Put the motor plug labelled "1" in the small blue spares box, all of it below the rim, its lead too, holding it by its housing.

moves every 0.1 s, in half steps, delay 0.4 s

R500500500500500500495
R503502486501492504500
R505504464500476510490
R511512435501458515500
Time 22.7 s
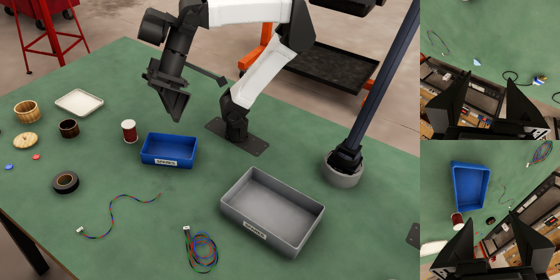C543 R476636417470584454525461411075 L596641283449585490571535439075

R518522410503444517490
R521528392504434519500
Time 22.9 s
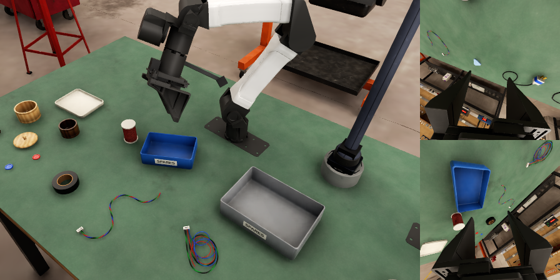C543 R476636416470584454527461412070 L596641283449585490571535439075

R521530384504434521490
R520534380504432523500
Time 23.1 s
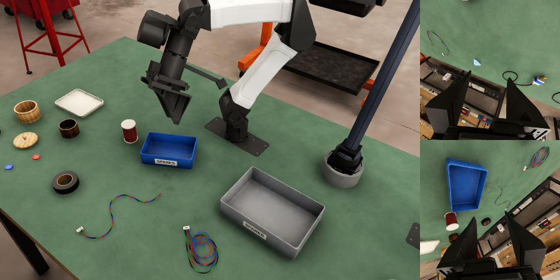C543 R477636410472582450540463416060 L596641283449585490571535439075

R521538384503432525493
R521544394504430523500
